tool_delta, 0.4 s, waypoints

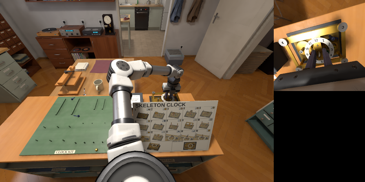R 230 579 509, 0 100 -1, 100 0 1, 21. Base. Camera 662, 0 71 70, 100 0 0

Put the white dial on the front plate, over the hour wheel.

R500500504500500500510 B500500500
